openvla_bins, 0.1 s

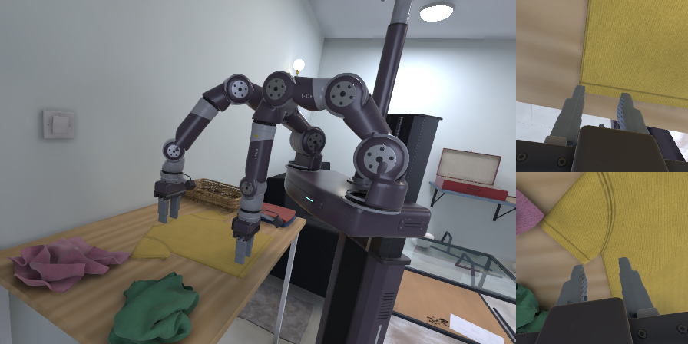R -295 147 818, -15 97 20, 38 -13 92, 40. L -45 258 766, -14 97 19, 36 -13 92, 40. Base. Camera 463, 14 -97 -19

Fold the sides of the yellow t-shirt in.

120 139 122 128 127 128 107 127 132 129 128 128 128 109 128 128 128
